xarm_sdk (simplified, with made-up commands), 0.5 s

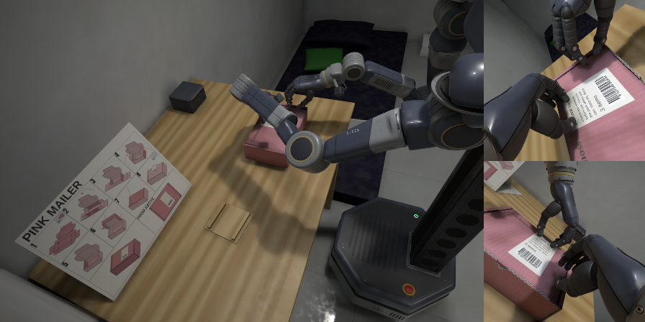R 493 -89 889, 37 10 -92, 91 19 38, 17, tips 15 31 124, 21 63 125, 4 63 125, -13 64 121, -28 66 110. L 586 -20 870, 2 0 -100, -4 100 -1, 31, tips 16 -25 124, 21 -70 125, 5 -71 125, -12 -73 121, -27 -75 109. Base. Camera 230 743 1613, 36 -55 -76, -91 -40 -14
right.set_servo_cartesian([492.9, -88.9, 889.4, 157.6, -1.2, 102.1])
right.set_gripper_position(155)
right.move_thumb(15.2, 30.5, 124.0)
right.move_index(20.7, 63.0, 125.2)
right.move_middle(4.2, 63.0, 125.0)
right.move_ring(-12.6, 64.1, 121.2)
right.move_little(-27.5, 66.1, 109.5)
left.set_servo_cartesian([585.7, -20.5, 869.9, -179.7, 1.0, -177.8])
left.set_gripper_position(270)
left.move_thumb(16.2, -25.0, 123.9)
left.move_index(21.2, -70.0, 125.1)
left.move_middle(4.5, -71.1, 125.0)
left.move_ring(-12.2, -73.1, 121.5)
left.move_little(-27.1, -74.9, 109.4)
base.move(0.0, 0.0, 0.0)

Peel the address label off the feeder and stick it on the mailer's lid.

right.set_servo_cartesian([495.3, -95.1, 865.6, 160.1, 0.0, 102.0])
right.set_gripper_position(156)
right.move_thumb(15.3, 30.0, 124.0)
right.move_index(21.2, 63.5, 125.9)
right.move_middle(4.2, 63.1, 124.8)
right.move_little(-27.6, 65.8, 109.4)
left.set_servo_cartesian([576.1, -18.7, 864.4, -180.0, 1.0, -177.8])
left.set_gripper_position(306)
left.move_thumb(14.9, -22.0, 124.6)
left.move_index(21.1, -71.0, 125.5)
left.move_middle(4.4, -71.7, 125.3)
left.move_ring(-12.2, -73.0, 121.5)
left.move_little(-27.2, -74.8, 109.4)
